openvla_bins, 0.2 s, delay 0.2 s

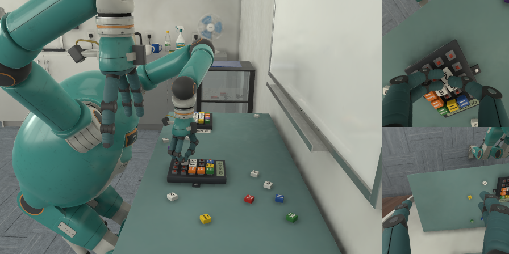R -120 -9 586, 0 94 35, 12 -35 93, 126, tips 0 -75 146, 12 74 147, -12 74 147. L -19 104 1070, 0 94 35, 59 -28 75, 6, tips 0 13 128, 12 -11 130, -12 -11 130. Base. Camera 512, 0 -94 -35

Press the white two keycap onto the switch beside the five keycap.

128 128 128 128 128 128 255 128 128 128 128 128 128 128 128 128 128 134 130 128 128 128 12 128 130 130 128 126 129 128 126 129 128 128 128
